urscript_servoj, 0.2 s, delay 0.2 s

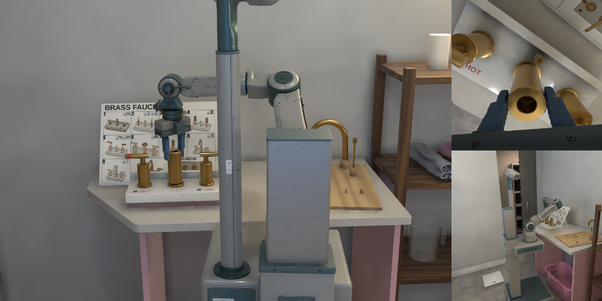R joints 3 61 89 92 119 -88 43, 437 371 154, 0 0 -100, 71 -71 0, 45. Torso joints 496. Base. Camera -1300 52 706, 95 8 -29, 8 -100 -2
servoj([0.0511, 1.0583, 1.5475, 1.6103, 2.0782, -1.5275, 0.7589])
rq_move(151)
set_torso([0.496])
set_base([0.000, 0.000, 0.0000])

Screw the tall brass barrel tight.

servoj([0.0511, 1.0229, 1.5029, 1.6173, 2.1121, -1.4863, 0.9905])
rq_move(172)
set_base([0.000, 0.000, 0.0001])
